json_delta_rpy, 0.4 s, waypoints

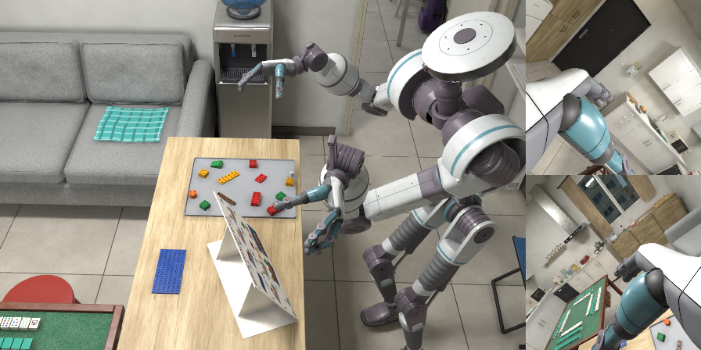R 540 -407 497, 62 73 -28, 77 -64 4, 119, tips 21 -14 152, 30 130 154, 6 130 155. L 669 336 634, 96 21 -16, 22 -98 0, 119, tips 21 14 152, 30 -130 154, 6 -130 154. Base. Camera 990 1157 1616, -21 -70 -68, -96 28 0

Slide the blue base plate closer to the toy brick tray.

{"right": {"position": {"x": 0.3, "y": 0.5, "z": 0.1}}, "left": {"position": {"x": 0.4, "y": 0.6, "z": -0.3}, "rotation": {"roll": 0.0, "pitch": 0.0, "yaw": 0.1}}, "base": {"forward": -1.8, "left": -57.6, "turn_left": 3.8}}
